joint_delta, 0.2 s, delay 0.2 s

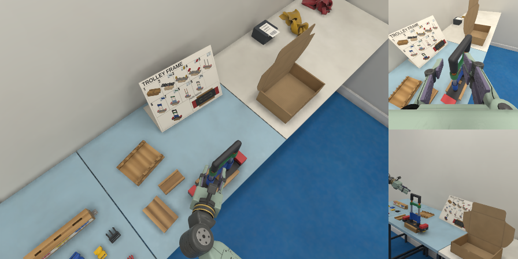R joints 109 103 -66 114 -127 80 70, 600 -497 361, 46 -77 -43, -87 -49 -5, 44. Torso joints 602. Base. Camera 486 -270 1142, 32 -33 -89, -67 -74 3

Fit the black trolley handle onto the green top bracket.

R504548578481575545470526 B500500500
